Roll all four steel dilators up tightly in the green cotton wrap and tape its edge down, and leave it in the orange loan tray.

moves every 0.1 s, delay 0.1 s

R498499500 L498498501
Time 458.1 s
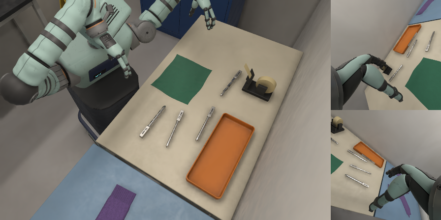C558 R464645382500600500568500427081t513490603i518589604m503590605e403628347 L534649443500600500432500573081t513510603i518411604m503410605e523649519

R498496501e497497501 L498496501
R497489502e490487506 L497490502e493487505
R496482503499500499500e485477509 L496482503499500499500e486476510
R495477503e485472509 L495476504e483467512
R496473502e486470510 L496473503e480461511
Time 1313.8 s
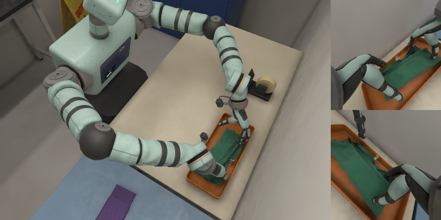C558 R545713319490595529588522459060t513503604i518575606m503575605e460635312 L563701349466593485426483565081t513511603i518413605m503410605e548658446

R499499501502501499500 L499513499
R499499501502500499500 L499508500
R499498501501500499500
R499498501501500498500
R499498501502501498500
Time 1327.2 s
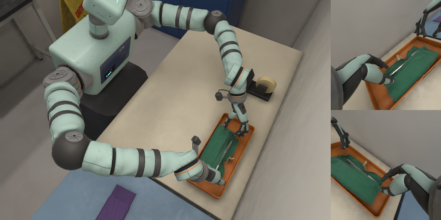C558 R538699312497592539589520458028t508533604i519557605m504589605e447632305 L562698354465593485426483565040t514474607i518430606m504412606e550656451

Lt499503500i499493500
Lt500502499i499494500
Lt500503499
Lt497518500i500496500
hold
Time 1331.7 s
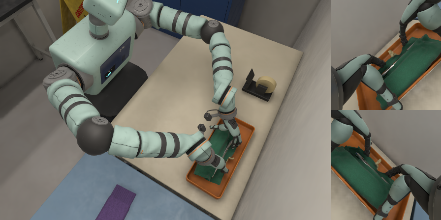C558 R544710324490597524590519461081t499479596i518587605m504589605e460631313 L558710348476597497422482560081t507522597i518412605m504412606e546658439

R500508500499499500500 L500507501499500499500
R500507500i500497501 L499507501
R499506501i500497501 L499506501
R499505501 L499504501
R499502501i500499500
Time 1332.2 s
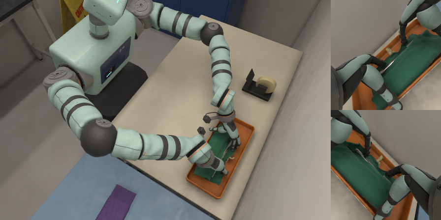C558 R544715323489597523590519462081t499479596i518585605m504589605e461633313 L558715348477597496421483560081t507522597i518412605m504412605e546661439

L499501501m499499500
Rm499500500
Ri500499500m499500501 Lm498499499
Ri500499501m498500501 Li500497499
Li501497499m498498500
Rm498500501
Ri500504499 Lm499500501
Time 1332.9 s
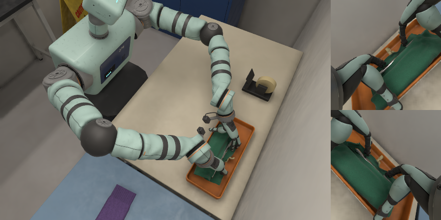C558 R544715323490597523591518462081t499479596i518584606m503588606e461633313 L558715348477597496421484560081t507523597i518410604m503411604e545661439

Rm499501500 Lm500501501
Lm500501502
Rm500502499 Lm501502502
Rm501502499
Rm501502499 Lm501501500
Rm501502499 Lm500500499
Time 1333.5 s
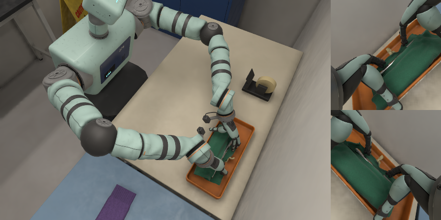C558 R544715323490597523591518462081t499479596i518588605m504589605e461634313 L558715348477597495421484560081t507523597i519409604m504412606e546661439

hold
Rm500502500 Lm500498498
Rm500501501 Lm499498499
Rm499499502 Lm499497499
Ri500503499m498498502 Lm499499501
Ri501502499 Lm499501502
Rm498497501 Lm499503502
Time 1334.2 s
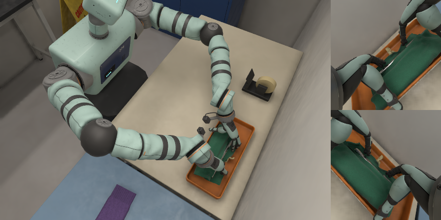C558 R544715323490597523591518462081t499478596i518588605m504589606e461633313 L558715348477597496421484560081t507523597i519409604m503411604e545661439

Ri500499500m498498500 Lm499504502
Ri500496501 Lm499503502
Ri500495501m499499499 Lm500503502
Ri500495501m500500499 L499501502m500502501
Ri500496501m501501499 Lm500501500
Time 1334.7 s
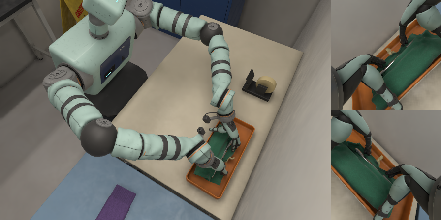C558 R544715323490597523591518462081t499478596i518585605m502588605e461634313 L558714348477597495421484560081t507523597i519409604m503412606e546661439

Ri500495501m502502500 Lm500500499
Rm502502500 Lm500499498
Rm502502501 Lm499499498
Ri500498500m501501501 Lm499499499
Rm500500502 Lm499499500
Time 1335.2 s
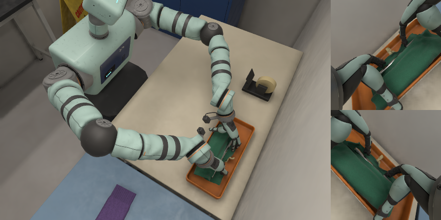C558 R544715323490597523590518462081t499478596i518580606m505589605e461633313 L558715348477597496421484560081t507523597i519409604m504411604e546661439

Li499503501m499501502
Ri500498500m498500501 Li500501500m499504502
Rm497500500 Li500501500m499504502
Rm496500499 Li500502500m499504502
Ri500498499m496501498 Li500505501m499503502
Rm497502498 Li500506501
